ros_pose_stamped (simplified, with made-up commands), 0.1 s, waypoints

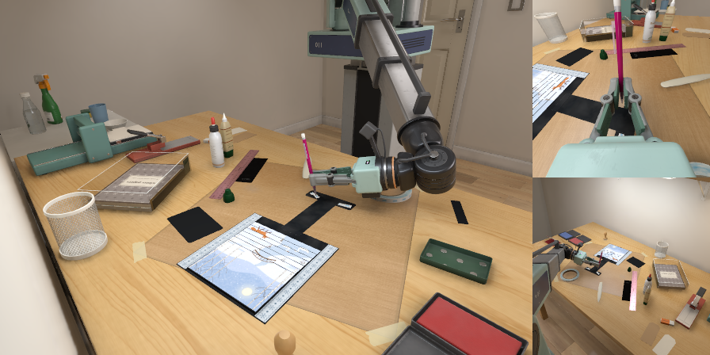R 661 387 56, 45 -87 -21, -89 -46 0, 6. Camera 1151 822 382, -56 -70 -44, -76 64 -5
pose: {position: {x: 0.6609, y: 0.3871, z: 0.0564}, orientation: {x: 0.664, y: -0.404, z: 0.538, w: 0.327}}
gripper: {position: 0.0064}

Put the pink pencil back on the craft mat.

pose: {position: {x: 0.6598, y: 0.3868, z: 0.0493}, orientation: {x: 0.671, y: -0.404, z: 0.533, w: 0.319}}
gripper: {position: 0.0000}
